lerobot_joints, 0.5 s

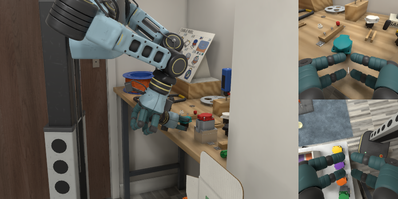R joints 40 97 -70 134 -95 89 116, 202 -375 196, -43 -10 -90, -23 97 0, 9, tips 19 -13 109, 19 12 109, -19 13 109, -19 -13 109. L joints 59 -6 -142 82 -134 108 83, 339 160 36, 53 73 -44, 81 -59 0, 6, tips 19 11 109, 19 -11 109, -19 -11 110, -19 12 109. Torso joints 828. Base. Camera 293 -1351 575, -6 96 -28, 100 6 -1
{"right_j1.pos": 40.1, "right_j2.pos": 97.3, "right_j3.pos": -69.5, "right_j4.pos": 134.0, "right_j5.pos": -95.3, "right_j6.pos": 88.6, "right_j7.pos": 115.6, "right_grip.pos": 8, "right_thumb_x.pos": 18.6, "right_thumb_y.pos": -12.7, "right_thumb_z.pos": 108.6, "right_index_x.pos": 18.6, "right_index_y.pos": 12.1, "right_index_z.pos": 109.2, "right_middle_x.pos": -18.6, "right_middle_y.pos": 12.5, "right_middle_z.pos": 108.8, "right_ring_x.pos": -18.6, "right_ring_y.pos": -12.7, "right_ring_z.pos": 109.0, "left_j1.pos": 59.4, "left_j2.pos": -5.6, "left_j3.pos": -141.5, "left_j4.pos": 81.6, "left_j5.pos": -134.0, "left_j6.pos": 108.3, "left_j7.pos": 83.3, "left_grip.pos": 6, "left_thumb_x.pos": 18.6, "left_thumb_y.pos": 11.0, "left_thumb_z.pos": 108.8, "left_index_x.pos": 18.6, "left_index_y.pos": -11.4, "left_index_z.pos": 108.7, "left_middle_x.pos": -18.6, "left_middle_y.pos": -11.1, "left_middle_z.pos": 109.5, "left_ring_x.pos": -18.6, "left_ring_y.pos": 11.6, "left_ring_z.pos": 108.9, "t1.pos": 828.1, "forward.pos": 0.0, "left.pos": 0.0, "turn_left.pos": 0.0}

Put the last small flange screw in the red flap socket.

{"right_j1.pos": 40.1, "right_j2.pos": 97.3, "right_j3.pos": -69.5, "right_j4.pos": 134.0, "right_j5.pos": -95.3, "right_j6.pos": 88.6, "right_j7.pos": 115.6, "right_grip.pos": 8, "right_thumb_x.pos": 18.6, "right_thumb_y.pos": -12.7, "right_thumb_z.pos": 108.5, "right_index_x.pos": 18.6, "right_index_y.pos": 12.6, "right_index_z.pos": 108.9, "right_middle_x.pos": -18.6, "right_middle_y.pos": 12.6, "right_middle_z.pos": 108.7, "right_ring_x.pos": -18.6, "right_ring_y.pos": -12.7, "right_ring_z.pos": 108.9, "left_j1.pos": 57.1, "left_j2.pos": -6.5, "left_j3.pos": -142.6, "left_j4.pos": 77.2, "left_j5.pos": -134.9, "left_j6.pos": 106.2, "left_j7.pos": 82.5, "left_grip.pos": 6, "left_thumb_x.pos": 18.6, "left_thumb_y.pos": 10.6, "left_thumb_z.pos": 108.8, "left_index_x.pos": 18.6, "left_index_y.pos": -12.0, "left_index_z.pos": 108.3, "left_middle_x.pos": -18.6, "left_middle_y.pos": -10.9, "left_middle_z.pos": 109.8, "left_ring_x.pos": -18.6, "left_ring_y.pos": 10.6, "left_ring_z.pos": 108.9, "t1.pos": 828.1, "forward.pos": 0.0, "left.pos": 0.1, "turn_left.pos": 0.0}
